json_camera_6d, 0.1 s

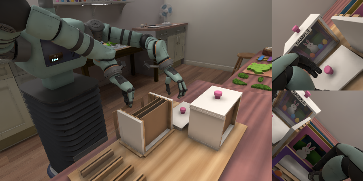R -26 52 609, 12 92 38, 63 22 -74, 0, tips 12 32 105, 14 43 105, 5 37 61. L 163 15 708, 7 90 43, -72 -25 64, 38, tips 13 -14 104, 18 -64 105, 4 -65 105. Base. Camera 1207, -7 -90 -43
{"right": {"position": [-0.026, 0.052, 0.609], "rotation": [0.767, -0.324, 0.554, 0.631, 0.225, -0.743], "gripper": 0.000, "thumb": [0.012, 0.032, 0.105], "index": [0.014, 0.043, 0.105], "middle": [0.005, 0.037, 0.061]}, "left": {"position": [0.163, 0.015, 0.708], "rotation": [-0.689, 0.354, -0.632, -0.721, -0.253, 0.645], "gripper": 0.038, "thumb": [0.013, -0.014, 0.104], "index": [0.018, -0.064, 0.105], "middle": [0.004, -0.065, 0.105]}, "base": [0.000, 0.000, 0.000]}

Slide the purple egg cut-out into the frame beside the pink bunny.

{"right": {"position": [-0.026, 0.052, 0.609], "rotation": [0.767, -0.324, 0.554, 0.631, 0.225, -0.742], "gripper": 0.000, "thumb": [0.013, 0.037, 0.104], "index": [0.014, 0.043, 0.105], "middle": [0.005, 0.037, 0.059]}, "left": {"position": [0.163, 0.015, 0.708], "rotation": [-0.689, 0.355, -0.632, -0.721, -0.254, 0.645], "gripper": 0.038, "thumb": [0.013, -0.014, 0.104], "index": [0.018, -0.064, 0.105], "middle": [0.004, -0.065, 0.105]}, "base": [0.000, 0.000, 0.001]}
